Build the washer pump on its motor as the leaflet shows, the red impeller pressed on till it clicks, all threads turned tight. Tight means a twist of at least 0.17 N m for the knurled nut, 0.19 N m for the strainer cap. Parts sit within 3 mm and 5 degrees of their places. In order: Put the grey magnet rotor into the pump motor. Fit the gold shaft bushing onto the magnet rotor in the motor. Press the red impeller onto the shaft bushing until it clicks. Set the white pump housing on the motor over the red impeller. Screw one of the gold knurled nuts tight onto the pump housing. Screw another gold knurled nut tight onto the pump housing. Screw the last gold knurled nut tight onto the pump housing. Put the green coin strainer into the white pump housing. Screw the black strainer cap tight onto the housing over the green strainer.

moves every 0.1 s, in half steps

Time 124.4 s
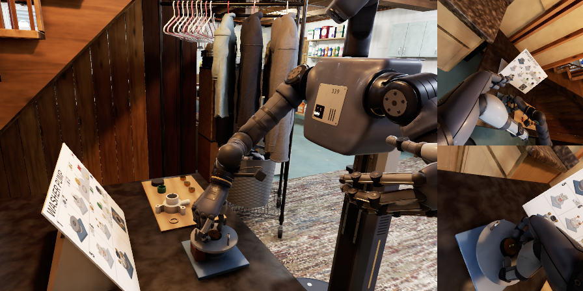C517 R500613412500600500449500414026t516517606i516575607m506543570r490541561l478539555e523578512 L559535351450511586576459550096t515512623i521394624m504394625r487393622l472396602e639578364

Rr500500502l500500503
Rr500500502
R500498500t500502500i500498500r500499504l501499502
R499484502t500504500i500496500
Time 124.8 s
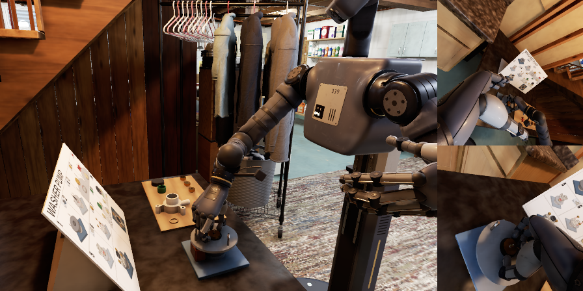C517 R500613412500600500449500414024t517520607i516574607m506543574r490541564l478539559e523578512 L559535351450511586576459550096t515512623i521394624m504394625r487393622l472396602e639578364

R499464502
R494446518496498491500t500501499r500500499
R489438538489494480500t500498500i500499500r499500500
R481456568484490472500t500499500i500499500r499500500
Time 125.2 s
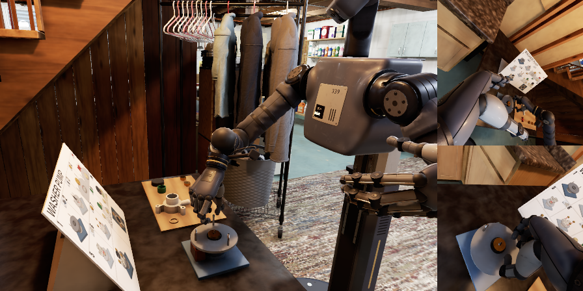C517 R499603416507600496450500413020t517522606i517570607m506543574r490540566l479539560e520576516 L560535350450511586576459550096t515512623i521394624m504394625r487393622l472396602e639578364

R475482594483486467500t500503500i500497499m500500499r500500499l500501499
R474504608484484465500t500501500i500499500m500500501r501500500l500501500
R471518608485484466500t500501500i500501500m500500501
R472524607488484472500r500500501
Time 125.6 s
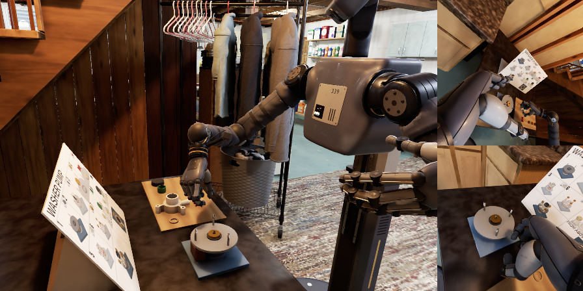C517 R494603441535593486462500408018t517523606i517569607m506543574r490540566l479540560e521575537 L559535351450511586576459550096t515512623i521394624m504394625r487393622l472396602e639578364

R476526604492484482500t500501500
R477526602499482495500
R477526602503482506500
R483528597505482519500
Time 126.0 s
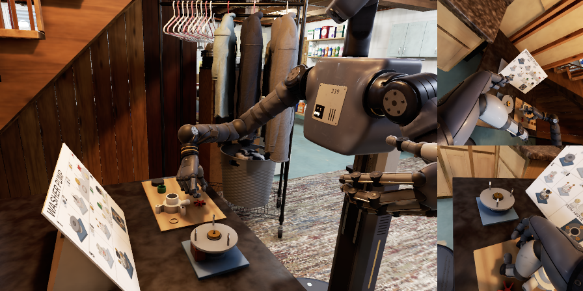C517 R489608464537592490474500403017t517524606i517570607m506543575r490540566l479540560e524573552 L559535351450511586576459550096t515512623i521394624m504394625r487393622l472396602e639578364

R487530585506484529500
R491532567508486535500
R496534551508486537500
R499534530508488535500
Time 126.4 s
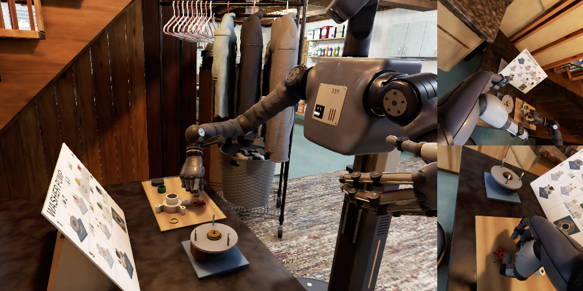C517 R487616477512599498485500401017t517524606i517570607m506543575r490540566l479540560e530570564 L559535351450511586576459550096t515512623i521394624m504394625r487393622l472396602e639578364

R502530513505490531500
R503518502502494520500
R502506501
hold
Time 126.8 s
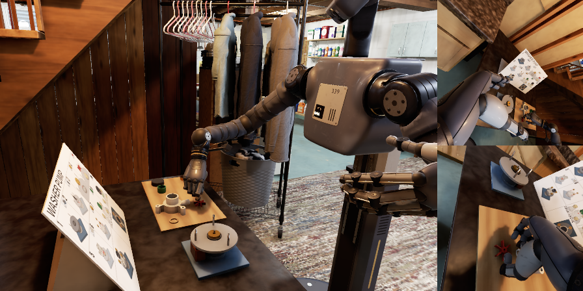C517 R487619478500600500489500401017t517524606i517570607m506543575r490540566l479540560e533571566 L560535351450511586576459550096t515512623i521394624m504394625r487393622l472396602e639578364

hold
R500512500
R500522500500498500500
R500526500
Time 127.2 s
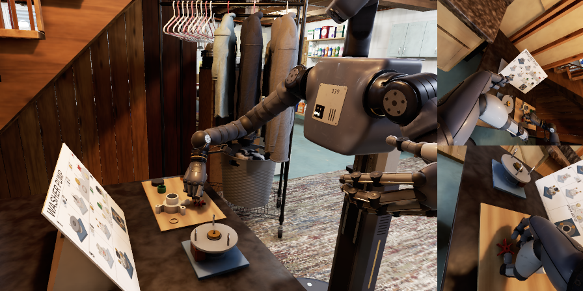C517 R487622478500600500489500401017t517524606i517570607m506543575r490540566l479540560e533571566 L559535351450511586576459550096t515512623i521394624m504394625r487393622l472396602e639578364

R498526499
R499524502
R502516501
R500508500
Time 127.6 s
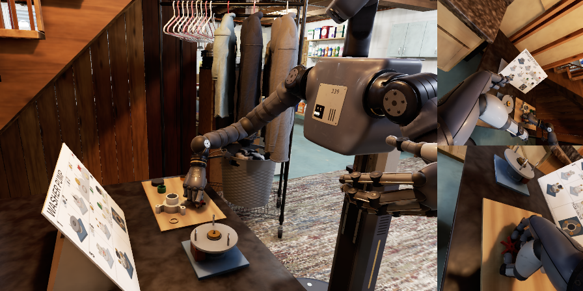C517 R486627478500600500490500401017t517524606i517570607m506543575r490540566l479540560e534573565 L559535351450511586576459550096t515512623i521394624m504394625r487393622l472396602e639578364

hold
R500500500
hold
Rt501504500i500496500
Rt501505500
Ri501496500
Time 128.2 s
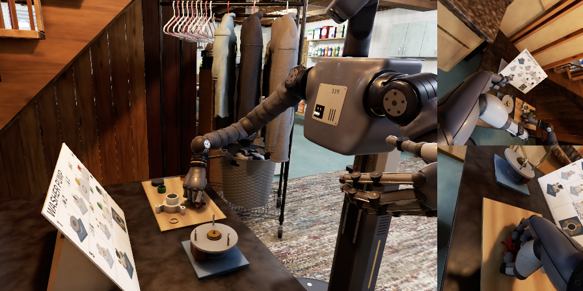C517 R486627478500600500490500401013t517527606i517567607m506543575r490540566l479540560e534573565 L559535351450511586576459550096t515512623i521394624m504394625r487393622l472396602e639578364

Ri500495500
Rt500501500
Rt500501500i500495500
Rt500503500i501495500
